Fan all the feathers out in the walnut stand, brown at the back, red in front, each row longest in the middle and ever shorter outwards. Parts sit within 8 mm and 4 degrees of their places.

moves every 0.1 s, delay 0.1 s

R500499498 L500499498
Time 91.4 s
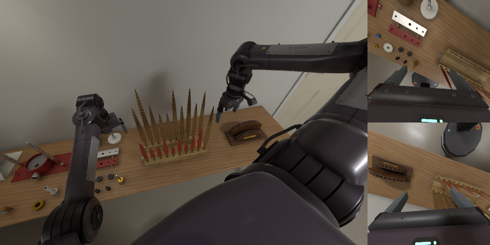C549 R552623363500600500419500442110e596529308 L415639343500600500581500558110e436600256 E463548

hold
L499498499501499501500
L497496501502499502500
L496493502503498504500
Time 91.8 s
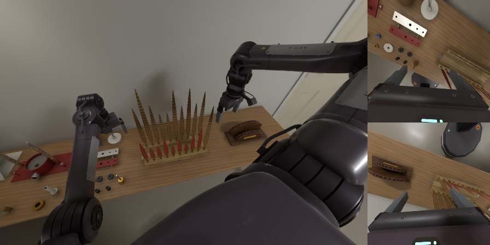C549 R552623363500600499419500442110e596530308 L415639344499600501581501559110e435600256 E463548

L495490504504497505500
L494488505505497506500
L493485507507496508500
L493483508508495509500
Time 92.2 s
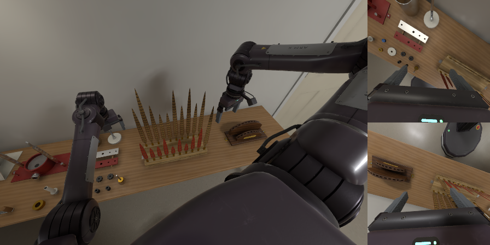C549 R552623363500600500419500442110e596530308 L413635347491599507578503562110e434600255 E463548

L493480510510496509500
L493475512512496511500
L494471512515497513500
L495465514518500515500e481498494
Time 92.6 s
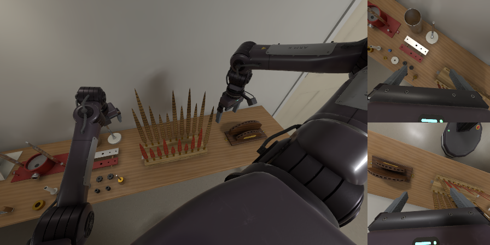C549 R552623363500600500419500442110e596530308 L410625352474594522573504568110e431601254 E463548

L495460513519504517500e474496492
L494455511520509520500e467493489
L493461506515514521500
L490468501509518522500
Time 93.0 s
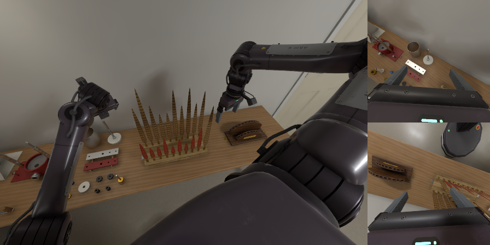C549 R552623363500600499419500442110e596530308 L408608358455575549578506563110e420601249 E463548

L487472497504519524500
L486477494501520526500
L487481490498521527500
L489486486495521527500e465479474
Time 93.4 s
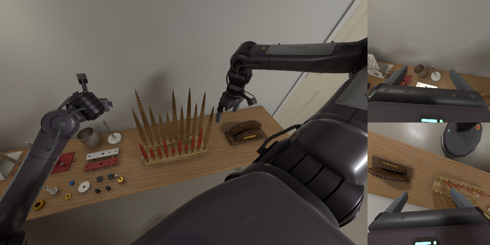C549 R552623363500600500419500442110e596530308 L402597357448553567586535539110e403595241 E463548

L492490483494521526500
R501499497 L494491481495522525500e466468468
L497488481496521520500e468458471
L498484483498517512500e476455477
